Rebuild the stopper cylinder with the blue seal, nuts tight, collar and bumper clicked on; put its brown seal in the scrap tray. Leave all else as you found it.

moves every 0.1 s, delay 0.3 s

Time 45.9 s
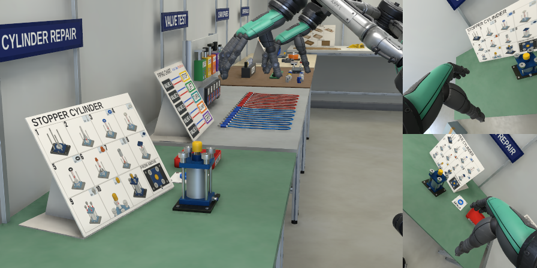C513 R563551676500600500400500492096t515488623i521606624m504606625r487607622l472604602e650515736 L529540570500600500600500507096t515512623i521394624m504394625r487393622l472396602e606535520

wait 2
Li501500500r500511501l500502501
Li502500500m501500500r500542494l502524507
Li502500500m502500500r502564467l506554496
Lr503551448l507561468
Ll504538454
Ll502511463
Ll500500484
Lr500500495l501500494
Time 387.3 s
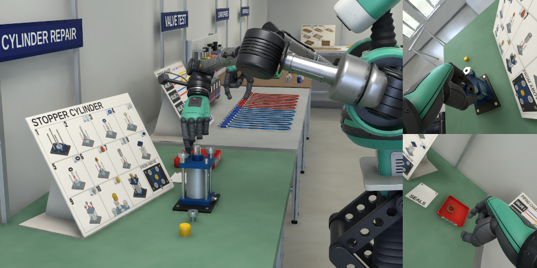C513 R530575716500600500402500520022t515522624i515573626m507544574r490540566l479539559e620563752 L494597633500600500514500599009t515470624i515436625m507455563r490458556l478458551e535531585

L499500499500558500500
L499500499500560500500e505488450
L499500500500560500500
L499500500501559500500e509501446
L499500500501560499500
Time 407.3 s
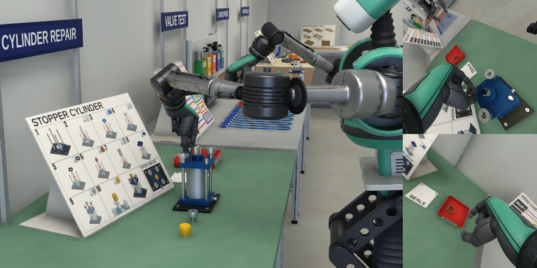C513 R530576716500600500402500520022t515522624i515573626m507544574r490540566l479539559e620563752 L493598633500600500456500410010t516470624i515436625m507455563r490459557l478459551e534548551

L501498501498547501500
L501497501498523501500
hold
hold
hold
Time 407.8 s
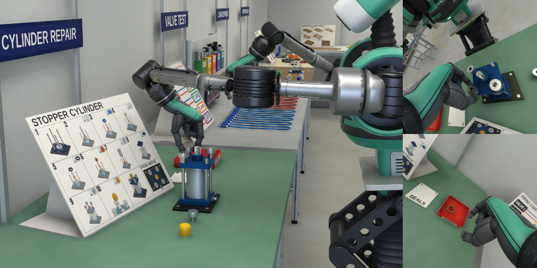C513 R530576716500600500402500520022t515522624i515573626m507544574r490540566l479539559e620563752 L493598633501600501400501494010t516471624i515437625m507455562r490457556l478458551e532549584

L500498500499494501500t499491498i501508498
L500497500499485500500t501500500i500501500e498496486
L500496500500467500500t500501500i500499500
L500495499500451501500t501501500i500498500
L500495497500443500500t501501500i500498500e501497432
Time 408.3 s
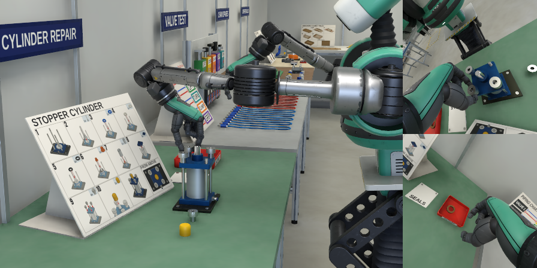C513 R530576716500600500402500520022t515522624i515573626m507544574r490540566l479539559e620563752 L493597633500600500400500496010t516471624i515437625m507455562r490457556l478458551e532549585

L500496497501441500500t501502500i500497500e507495432
L500498498501441500500t500503500e512493438
L500500499501442500500t500502500i500498500m500500501
L500499500501446501500t499500500i500498500m500501505r500500503l500501504e517485457
L500500499501450501500m500501506r500502506l500501503e517476468
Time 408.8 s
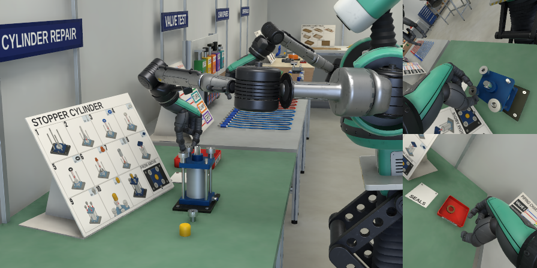C513 R530575716500600500402500520022t515522624i515573626m507544574r490540566l479539559e620563752 L493596633500600499437499422015t516474625i515434626m507455562r490457556l478458551e532547558

L500500499501454501500m500500506r500504505l501502506
L500499499501457501500m500499504r500502505e512470490
L500500500501459501500m500499503r500499503l500500503
L500500500501460501500r500499503l500500502
L500500500500459500500m500500502r500500502e499488510
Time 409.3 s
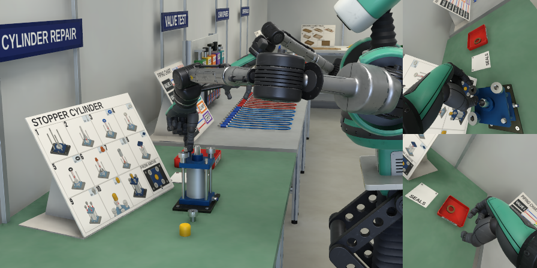C513 R530575716500600500402500520022t515522624i515573626m507544574r490540566l479539559e620563752 L493595632500600499528499404017t515475625i515431626m507456568r490459561l478460555e540537538

L500500499500458500500
L500500500499453501500r500501501l501500501
L500500500499446501500m499501501e490486540
L500499501499442501500
L500500501499441500500m500501501e490493553
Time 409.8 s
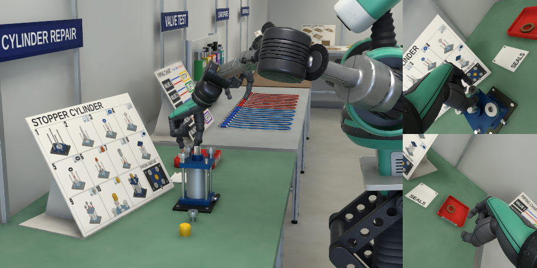C513 R530576716500600500402500520022t515522624i515573626m507544574r490540566l479539559e620564752 L493596632501600500582499443017t515475625i515431626m507455572r490459565l478461559e542528541

L501501501499441500500m500500501
L501502500499441500500m500500501
L502504500499442500500e495513549
L502505501499443499500e497517546
Re501497500 L502503501499461499500e499514531
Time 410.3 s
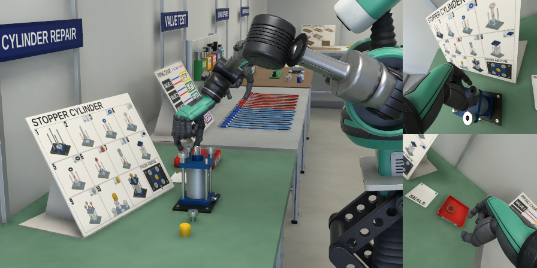C513 R530575716500600500402500520022t515522624i515573626m507544574r490540566l479539559e620564752 L493596632500600501587499549016t515475625i515431626m506456573r490460566l479461560e536523565

L502502501499484499500
hold
hold
L500500499500501500500t500497500i500502500
L499500500500503500500t500494500i500505500
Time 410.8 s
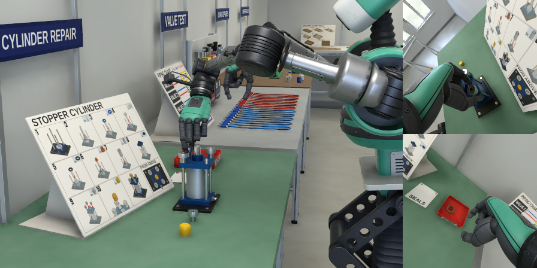C513 R530575716500600500402500520022t515522624i515573626m507544574r490540566l479539559e620563752 L494597633500600500527500596016t515475625i515431626m506456574r490460566l479461560e535530582

L500499500500507500500i500505500
L500499500500514500500t500495500i500506500
L500499499500531500500t500497499i500504499
L499500499500546500500t500490497i501510497m500500499r500500499l500500499e502487467
L499499499500553500500t501484495i503516495m500500497r500500497l500500497
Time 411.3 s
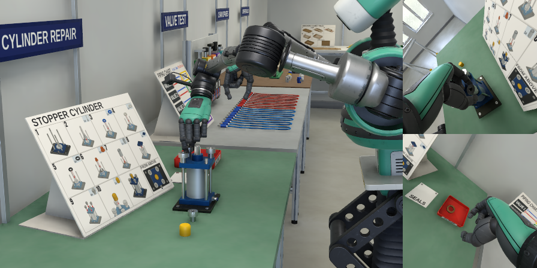C513 R530576716500600500402500520022t515522624i515573626m507544574r490540566l479539559e621563752 L494598632500600500532500595011t515471625i515434626m506456574r490460566l479461560e535529582

L499499499500555500500t501481494i503517494e506490454
L499499499500555500500i503517494m500500497r500500497
L499498500500555500500m500500497r500500497l501499498
L499499500500555500500i502516495m500500497l501499498e510508453
L499499500501554500500m500500497r500500497l501499498
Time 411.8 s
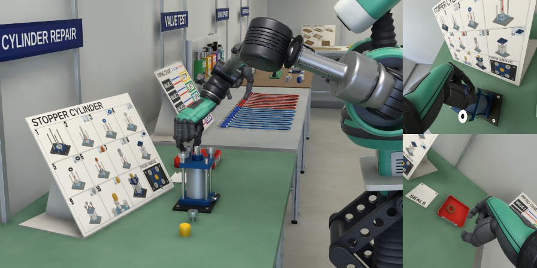C513 R530575716500600500402500520022t515522624i515573626m507544574r490540566l479539559e620563752 L493598632500600500590500543009t515471625i516436625m506456571r490460563l479461557e536524564

L500498500501549500500m500500497r500500497l500500498e510510466
L500498500501545500500
L500499500501542499500i503518494m500500497r500499498l500500498
L500499501501540499500
L500498501501539500500e495531495
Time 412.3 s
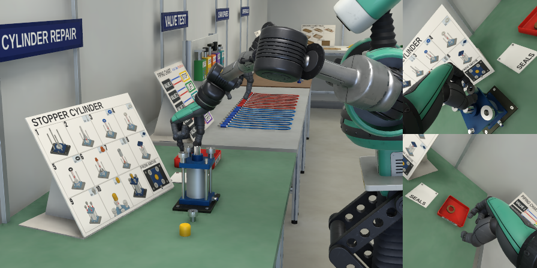C513 R530575716500600500402500520022t515522624i515573626m507544574r490540566l479539559e620563752 L493598632500600499585499448009t515470624i515436625m506456567r490460559l479460554e541528542

L500498501501542499500m500499498r499499499l500499499e490544503
L500498501501546499500e487543514
L501498501501550500500
L501499501500553500500r500499499l500499499
L502498501500545500500
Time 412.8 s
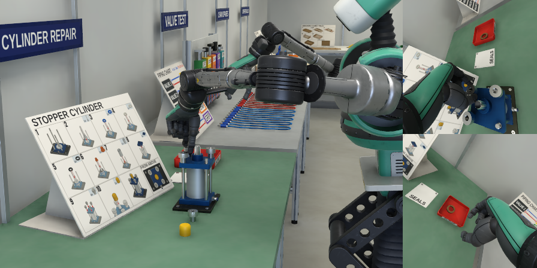C513 R530576716500600500402500520022t515522624i515573626m507544574r490540566l479539559e620563752 L493598632500600499526499403009t515470624i515436625m506456564r490459557l479459552e540542538

L502498501501524500500
L502498501500508500500
L502498500
hold
L501498501499508501500t502479493i503519493r500499500
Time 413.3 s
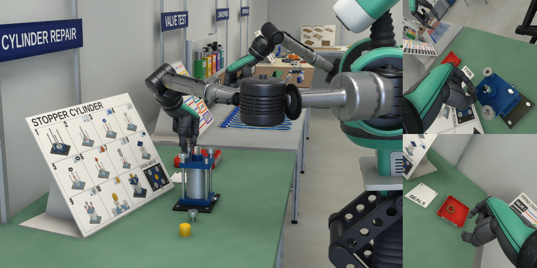C513 R530576716500600500402500520022t515522624i515573626m507544574r490540566l479539559e620563752 L493598633500600500453500412010t515471624i515437625m506455562r490458556l478458551e533552552

L501498501499526501500e494496528
L501498501500541500500t502478493
L501498501499546500500t502479493
L502498501499538501500
L502498500499521501500
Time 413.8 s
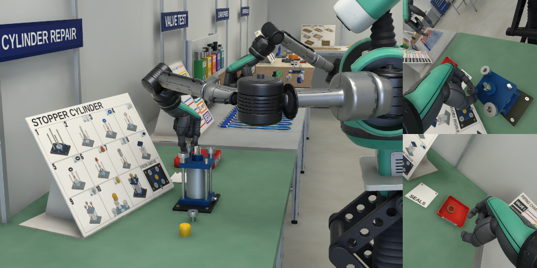C513 R530575716500600500402500520022t515522624i515573626m507544574r490540566l479539559e620563752 L493598633500600500436500423010t515470624i515437625m506455562r490457556l478458551e532552558

hold
hold
hold
L501498499499514501500t498479493
L502498499499528501500e503492531
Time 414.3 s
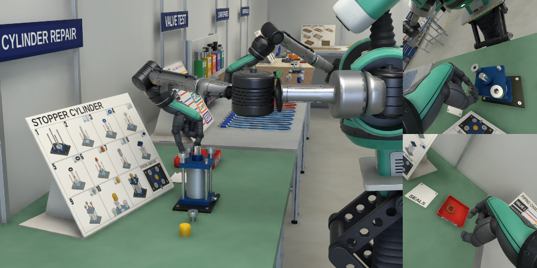C513 R530576716500600500402500520022t515522624i515573626m507544574r490540566l479539559e620563752 L493598633501600501406501465010t517471625i515437625m506455562r490457556l478458551e531552575

L502498500499531501500e505485534
L501499501499529501500e507478534
L501498500499522501500e507479526
L500498500499511501500t494479493
hold
